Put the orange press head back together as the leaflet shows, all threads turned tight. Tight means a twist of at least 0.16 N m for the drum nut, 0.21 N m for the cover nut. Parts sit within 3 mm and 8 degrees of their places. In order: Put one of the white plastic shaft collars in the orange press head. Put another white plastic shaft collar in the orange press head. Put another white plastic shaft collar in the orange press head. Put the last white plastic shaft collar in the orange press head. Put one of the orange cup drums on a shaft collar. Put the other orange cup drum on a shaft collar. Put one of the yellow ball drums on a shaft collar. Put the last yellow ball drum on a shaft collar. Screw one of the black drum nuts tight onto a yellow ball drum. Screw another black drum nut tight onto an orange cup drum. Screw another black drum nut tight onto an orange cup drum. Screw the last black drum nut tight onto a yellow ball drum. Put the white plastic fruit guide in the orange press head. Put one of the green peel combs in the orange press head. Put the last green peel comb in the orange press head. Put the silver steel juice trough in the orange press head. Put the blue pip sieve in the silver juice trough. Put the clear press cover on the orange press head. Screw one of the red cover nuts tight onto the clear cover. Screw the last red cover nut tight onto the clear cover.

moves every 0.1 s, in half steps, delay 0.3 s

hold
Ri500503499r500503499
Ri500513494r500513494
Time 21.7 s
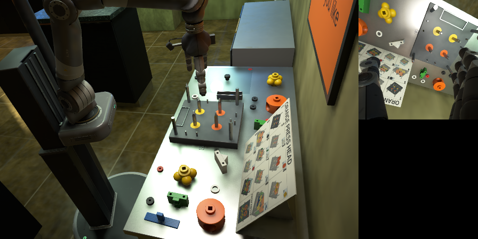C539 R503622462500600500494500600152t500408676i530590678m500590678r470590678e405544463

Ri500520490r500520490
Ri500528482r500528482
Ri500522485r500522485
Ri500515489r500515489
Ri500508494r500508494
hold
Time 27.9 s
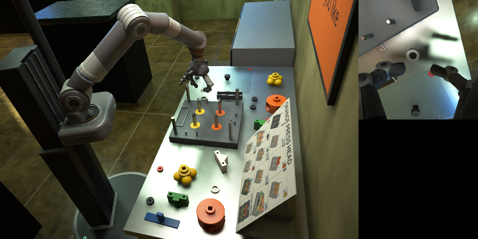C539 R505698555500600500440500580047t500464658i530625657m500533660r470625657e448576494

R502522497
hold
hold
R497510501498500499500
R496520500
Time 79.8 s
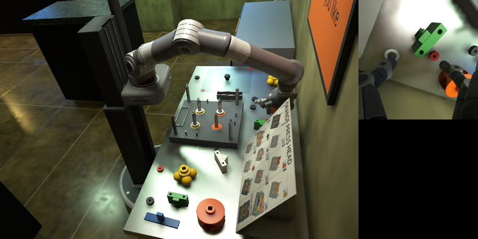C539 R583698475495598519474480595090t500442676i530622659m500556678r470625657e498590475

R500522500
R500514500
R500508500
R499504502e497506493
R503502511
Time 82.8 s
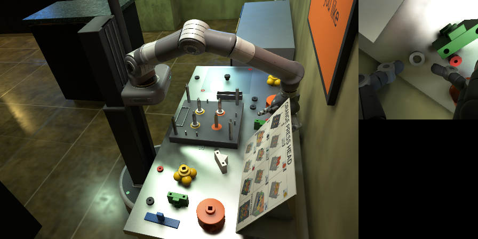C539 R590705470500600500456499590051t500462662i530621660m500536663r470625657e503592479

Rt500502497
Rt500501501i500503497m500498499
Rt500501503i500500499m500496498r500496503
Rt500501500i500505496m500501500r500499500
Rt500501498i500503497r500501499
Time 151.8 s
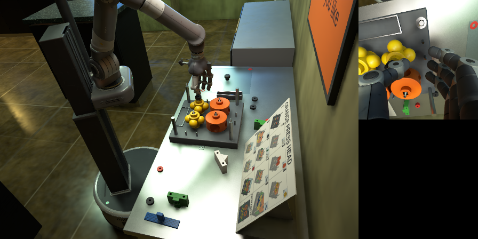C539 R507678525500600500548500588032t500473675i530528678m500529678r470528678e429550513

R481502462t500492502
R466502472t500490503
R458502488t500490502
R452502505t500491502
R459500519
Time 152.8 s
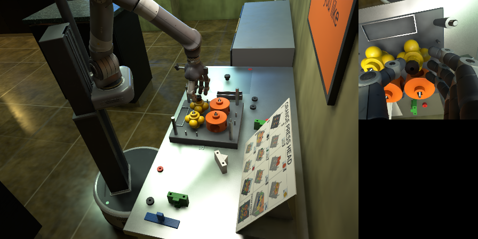C539 R498679519500600500547500588044t500462677i530528678m500529678r470528678e422547515

R540500511t500507499
R547500492t500506499
R542502474t500503500
R529502464t500499500
R512502458t500497501
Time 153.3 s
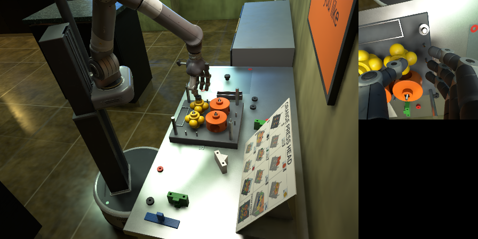C539 R505678527500600500548500588034t500472675i530528678m500529678r470528678e428549514

R499502457t500495501
R482502461t500493502
R467502470t500491502
R457502485t500489502e472488496
R448502503t500489502
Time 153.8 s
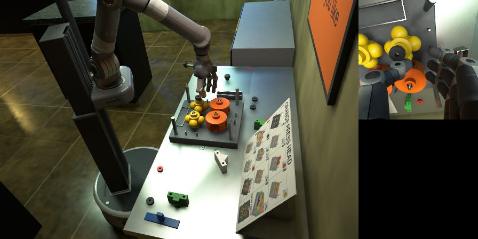C539 R509679518500600500547500588030t500476674i530528678m500529678r470528678e429551511

R454502521
R469500530
R485500535t500502500
R497500538t500504500
R513500539t500506499
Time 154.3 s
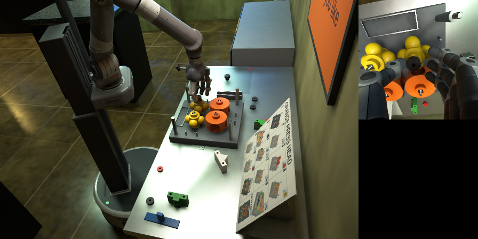C539 R499679518500600500547500588044t500462677i530528678m500529678r470528678e422547513

R529500532t500507499
R542500512t500508499
R546500491t500507499
R540502473
R529502464
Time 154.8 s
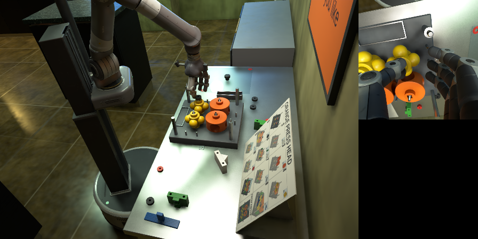C539 R501679527500600500548500588040t500466676i530528678m500529678r470528678e426548515

R514502459t500497501
R502502456t500495501
R482502461t500493501
R470504469t500491502
R475502484t500490502
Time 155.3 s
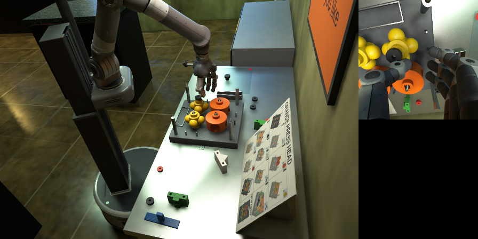C539 R509679520500600500547500588031t500475675i530528678m500529678r470528678e430551511

R480502497t500491502
Rt500495501
hold
R496502500
R482500503t500501500
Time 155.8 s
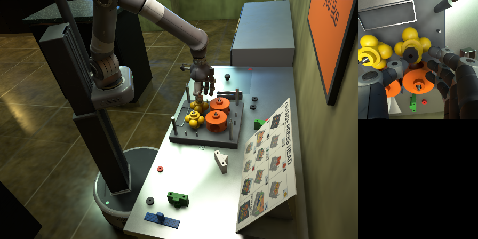C539 R505679515501600500547500588041t500465677i530528678m500529678r470528678e427550510

R468500506t500502499
R464500515t500504499
R470500529t500505499
R484500537t500506499
R497500543t500507499
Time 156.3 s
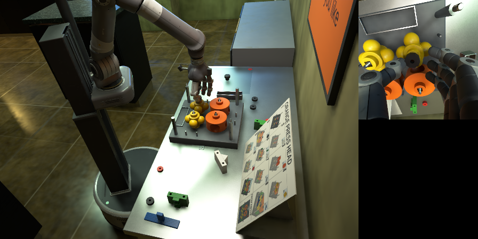C539 R501679516500600500547500588043t500463677i530528678m500529678r470528678e423548512

R515500540
R532500532t500507498
R542500512t500507498
R545500493
R538500477t500501500
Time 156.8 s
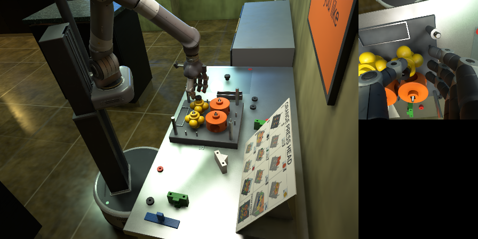C539 R499679526500600500547500588039t500467676i530528678m500529678r470528678e425548515

R530500467t500498501e516516475
R514500462t500496501
R500500458t500494502
R484502462t500492502
R467502470t500491502
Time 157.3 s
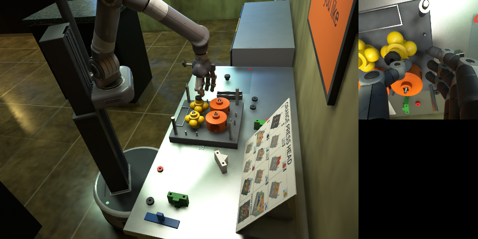C539 R509679522500600500547500588031t500475674i530528678m500529678r470528678e430551511

R457502485t500490503
R450502504t500490502
R458502521t500495501
R469500530t500499500
R482500536t500502500
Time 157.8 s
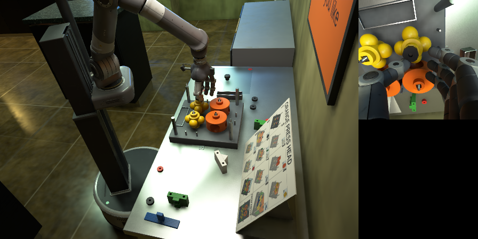C539 R503679514500600500547500588040t500466676i530528678m500529678r470528678e424549511

R498500541t500504500
R515500540t500505499
R525500532t500506499
R509500520t500507499
R486500503t500507499
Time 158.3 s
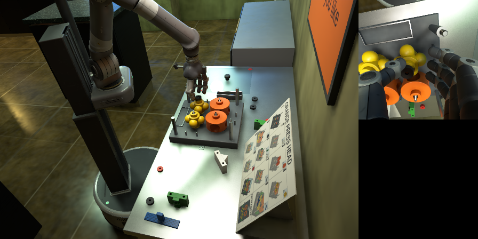C539 R498679524500600500547500588044t500462677i530528678m500529678r470528678e423547515

R471498475t500503499i500501500r500501500
R472500447t500501499
R503500436t500499500
R532500442500494500500
R528500466499462502500i500501500
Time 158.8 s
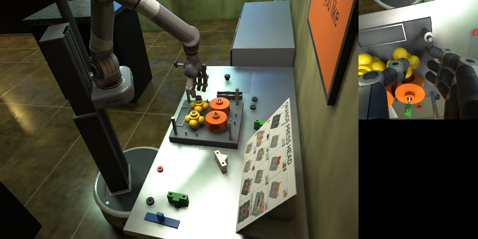C539 R496679523500600500547500588036t500470676i530528678m500529678r470529678e420546516

R508500491500430500500e503510469
R497498501500416500500
R497500501500414500500
R502502501500414500500
R500500500500422500500
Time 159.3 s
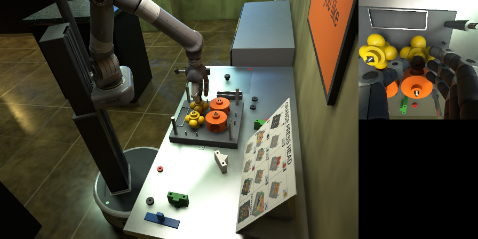C539 R500679514500600500512500599037t500469676i530529678m500529678r470529678e422549507

R498500499500452500500
R500500500
hold
hold
R498500499t500504500i500497500m500496500r500496500
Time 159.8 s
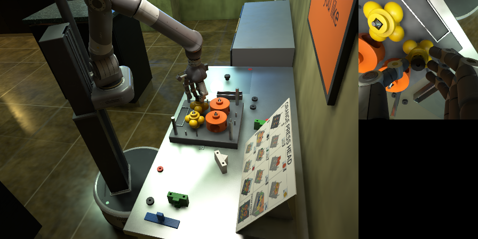C539 R500679513500600500451500587037t500469676i530529678m500529678r470529678e422550503

Rt500512500i500489500m500488500r500488500
Rt500512500
R499500502500508500500t500504500i500498500m500499500r500498500
R499500502500542500500t500508496i500500499m500497498r500500499
R499502502500580500500t500518491i500497497m500491495r500496497
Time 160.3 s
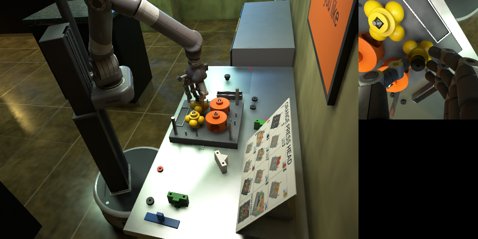C539 R500679513500600500451500587028t500473676i530524678m500524678r470523678e422550503

R499502502500598500500t500526488i500491496m500486495r500490496
R501500503500602500500t500524489m500486495
R501498506500602500500t500524490i500492498m500482495r500492498e502494523
R501498506500602500500
R501498506500602500500m500481494
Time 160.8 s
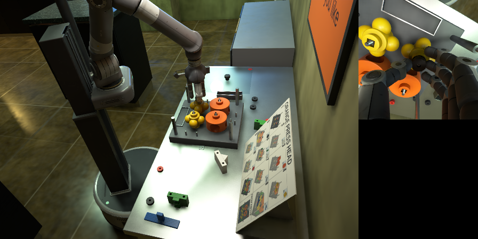C539 R500680513500600500510500599025t500477675i530517675m500525678r470515675e423549509

R504498505497602501500t500523490i500498500m500479494r500498499
R507498504497602501500
R505498508500602500500m500478493r500499500
R504496509500602500500
R504498505498602499500e502498515
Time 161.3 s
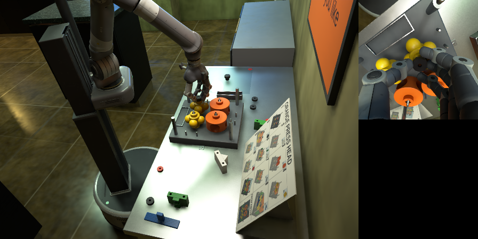C539 R499680512500600500588500547024t500478675i530510673m500526678r470509673e424547515

R506498501498604499500
R508498505500604500500
R512498507500602500500i500499500m500478493
R509498501498602499500t500522491
R507498497498604499500m500477492
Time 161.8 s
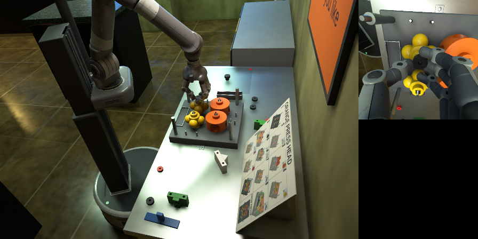C539 R498680512499600500589501454023t500479674i530509673m500526679r470508674e424546520

R512498500499604497500
R515498498499604497500i500501500
R509498494500598500500t500521491m500478492
R504498493500562500500t500521491
R509498489r500501500
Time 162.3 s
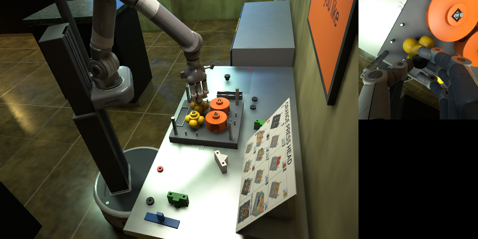C539 R499680514500600500513500401024t500479675i530508673m500526679r470508674e425546526

hold
Rt500519492
R510498487498510499500
R511498490498546499500e501500498
R509498489498586499500
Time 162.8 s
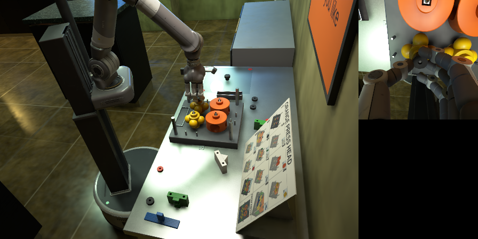C539 R498680515499600501477501403022t500480675i530509673m500525678r470509674e426546527

R510498487498604499500t500522490i500503501m500483494
R503500488498604499500
R499498490498572499500
Ri500500501m500483495
R499498483498508499500
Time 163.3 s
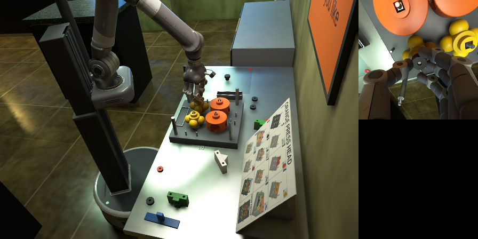C539 R499680515499600501425500434023t500479675i530510673m500526679r470509674e427546529

R499498483
hold
Rt500518492i500501500m500486496
Rt500508497m500494498
Rt500499500m500501500
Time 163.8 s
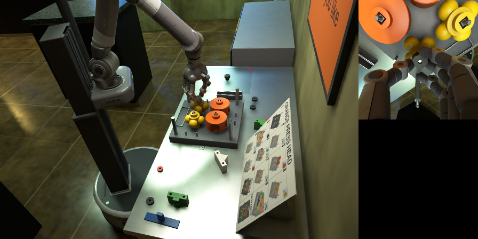C539 R499680515500600500413500451021t500480675i530509674m500525678r470509674e426546530

R499496483t500498500i500502500m500502500r500502500
Rt500498499i500504500m500503500r500504500
Rt500499499i500505500m500505500r500505500
Rt500493499i500516503m500510500r500516503
R499488494t500484500i500524504m500515500r500524504
R499472497t500482500i500522504m500510500r500523504
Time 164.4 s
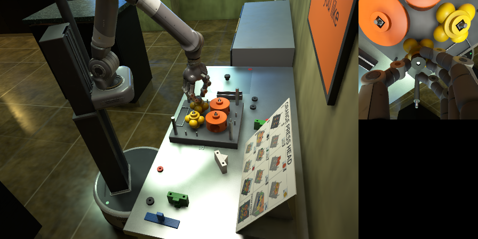C539 R499679514500600500412500452032t500473676i530513674m500528678r470512674e426546530

R500456500t500488500m500505500
R499450502t500496500i500507501r500508501
R500454500
R501462498i500502500
R501478498
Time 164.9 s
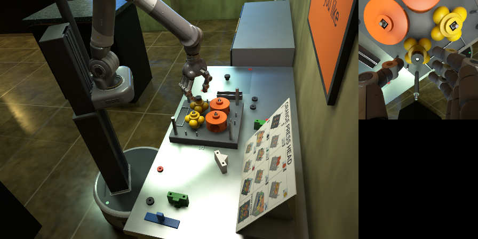C539 R499670513500600500412500452060t500457676i530537678m500540679r470537678e421543531

hold
hold
Rt500501500
B507500498
B521500494
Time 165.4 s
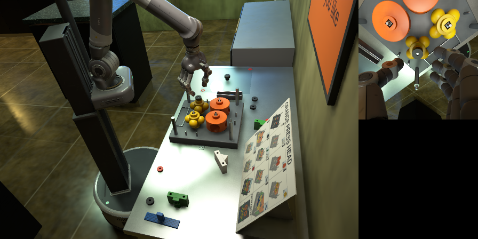C539 R499665513500600500412500452059t500458676i530539678m500540679r470539678e418543532

B536500489
B546499485
B549499484
B544499488
B532500492
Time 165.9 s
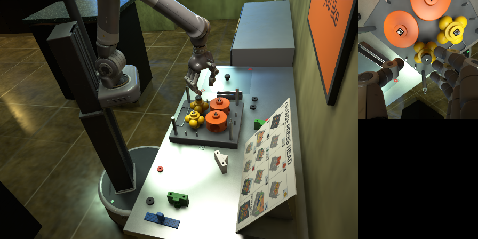C539 R513665512500600500411500455058t500458676i530539678m500540679r470539678e432543533

B516500496
hold
hold
hold
hold
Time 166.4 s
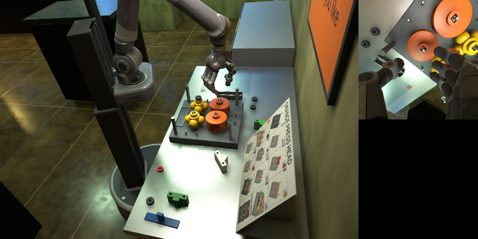C539 R526665510500600500410500457058t500458676i530539678m500540679r470539678e447543533

hold
hold
R520504506500480500500
R541510509500460500500
R558514513500444500500
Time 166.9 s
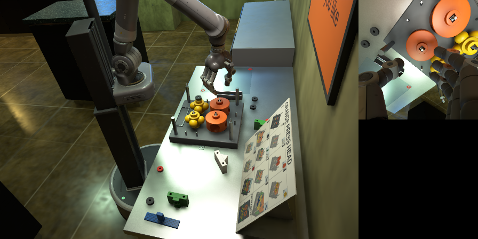C539 R526665510500600500409500457058t500458676i530539678m500540679r470539678e446543533

R568516516500434500500
R570516516500432500500
R572518517501430498500
R572520517501430498500
R569524517501430498500
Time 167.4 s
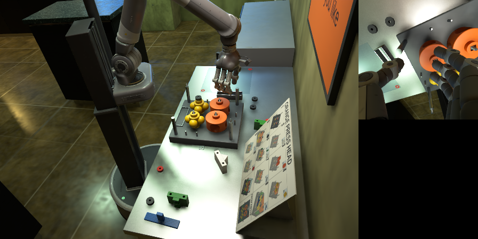C539 R542669514499600500444499417058t500458676i530539678m500540679r470539678e460548530

R572536517501430498500
R569550517501432498500e562550473
R558566513501442498500
R544576509499456497500
R528576508499472497500
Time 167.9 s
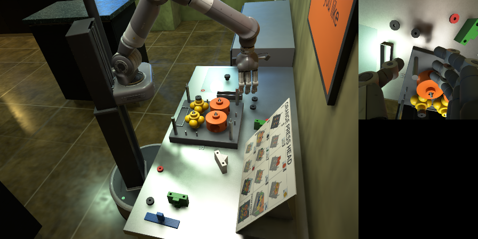C539 R562678518499600500509500400058t500458676i530539678m500540679r470539678e477560524

R516568505499484497500
R504556500
R500542500
R500522500
R498506499500500500500
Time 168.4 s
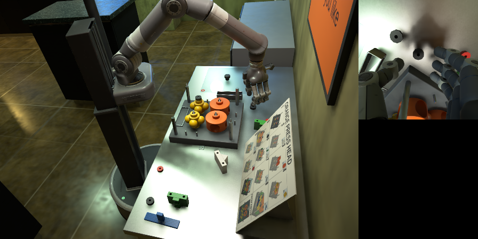C539 R569697520500600500534500406058t500458676i530539678m500540679r470539678e488572521

hold
hold
R499512502500496500500t500504500i500496500m500495499r500496500
R498524499500494500500t500512500i500488500m500487499r500488500
R498530499500494500500i500488500r500488500
